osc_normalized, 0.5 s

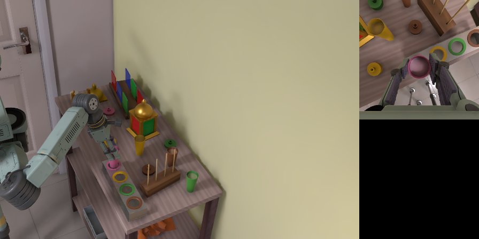R 556 -197 128, 34 -16 -93, -44 -90 0, 44. Base. Camera 117 -1295 1288, 42 64 -64, 87 -49 8

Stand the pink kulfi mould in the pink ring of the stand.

[0.001, 0.004, -0.226, 0.000, 0.000, 0.000, 0.34, 0.000, 0.000, 0.000]
